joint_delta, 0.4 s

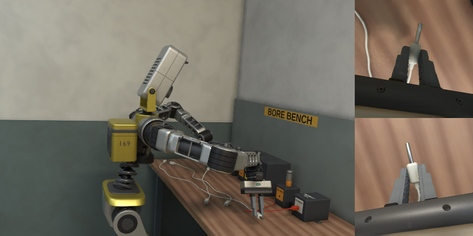R joints 83 66 -95 108 -112 99 -40, 397 -396 56, -5 -41 -91, -99 12 0, 16. L joints 101 40 -118 112 -112 80 -58, 458 223 54, 29 30 -91, 73 -69 0, 16. Torso joints 413. Base. Camera -291 -1436 560, 31 94 -13, 95 -31 6

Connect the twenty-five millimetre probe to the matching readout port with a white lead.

R513506490613428437275485 L518470501486500446368484 B500500500
